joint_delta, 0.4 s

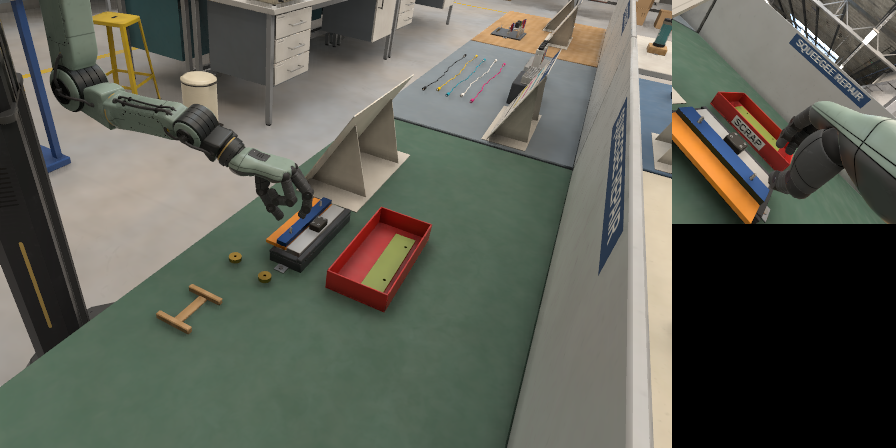R joints 53 -10 107 19 -39 -26, 436 -364 124, 28 -29 -92, 75 -53 40, 38, tips 19 28 148, 31 85 150, 8 85 150, -13 48 79. Torso joints 825. Base. Camera 118 -1179 712, 38 72 -57, 91 -41 10

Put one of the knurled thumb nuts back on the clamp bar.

R636563460657323245501t500499500i500500500m500500500r500500500 B500500500
